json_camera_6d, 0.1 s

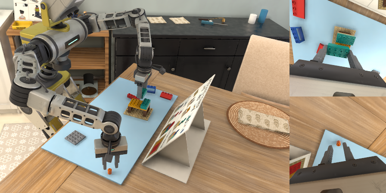R -127 255 964, -9 81 58, -97 7 -25, 32. L -13 -22 1266, -9 81 58, -34 53 -78, 63. Base. Camera 835, 8 -81 -58
{"right": {"position": [-0.127, 0.255, 0.964], "rotation": [0.243, 0.579, -0.778, -0.966, 0.074, -0.246], "gripper": 0.032}, "left": {"position": [-0.013, -0.022, 1.266], "rotation": [0.937, 0.265, -0.229, -0.339, 0.528, -0.778], "gripper": 0.063}, "base": [0.000, 0.000, 0.000]}

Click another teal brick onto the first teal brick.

{"right": {"position": [-0.127, 0.255, 0.964], "rotation": [0.243, 0.580, -0.778, -0.966, 0.074, -0.246], "gripper": 0.033}, "left": {"position": [0.003, -0.005, 1.249], "rotation": [0.944, 0.248, -0.219, -0.322, 0.533, -0.783], "gripper": 0.053}, "base": [0.000, 0.000, 0.000]}
